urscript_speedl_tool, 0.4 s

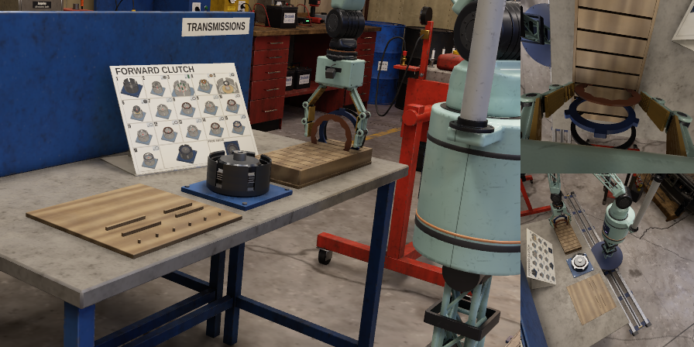R 254 471 2148, 0 100 0, -81 0 59, 155. Camera 535, 2 27 96, 100 -8 0

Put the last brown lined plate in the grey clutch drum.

speedl(in_tool([0.000, 0.000, 0.000, 0.01, 0.00, 0.00]), a=5)
rq_move(67)
